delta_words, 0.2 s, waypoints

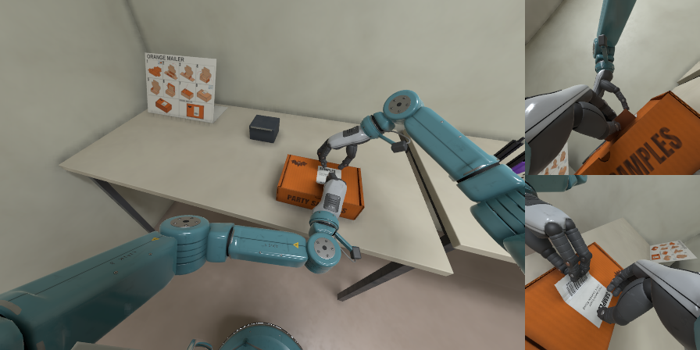R 227 389 410, 0 100 -1, -96 0 29, 34, tips 15 22 124, 21 71 126, 4 71 125. L 205 406 333, 24 57 78, -22 82 -53, 0, tips 13 -44 123, 18 -54 124, 3 -54 125. Base. Head 5 47. Camera 501, 0 73 68, 100 0 0

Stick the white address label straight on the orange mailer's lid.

R left 3 down 19 away 1 tipaway 0 open 3t500498500i500502500m500502501 L right 0t500487495i502514494m501506497 B500500500
